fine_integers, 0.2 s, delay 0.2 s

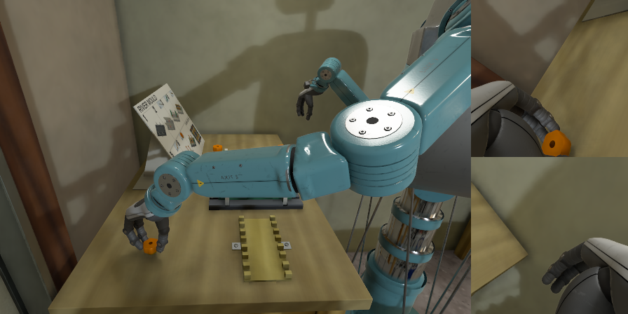R 429 -276 148, 1 -1 -100, 69 -73 1, 47, tips 15 15 124, 21 78 125, 4 78 126. L 539 520 34, 0 0 -100, -100 -9 0, 27, tips 15 -24 124, 21 -67 125, 4 -66 125. Base. Camera 186 809 431, 42 -81 -41, -88 -47 2
42860,-27644,14774,29094,11584,22,4733,1503,1549,12403,2134,7796,12537,387,7769,12566,53865,51980,3408,23163,-21212,-66,2725,1486,-2439,12410,2105,-6706,12533,391,-6622,12521,0,0,0

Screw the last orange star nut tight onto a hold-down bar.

42855,-27650,14777,29094,11584,25,4780,1448,1544,12396,2067,7816,12528,383,7777,12561,53880,52038,5607,23163,-21214,-53,1261,1593,-3659,12187,2094,-5824,12341,389,-6225,12422,-13,-8,0
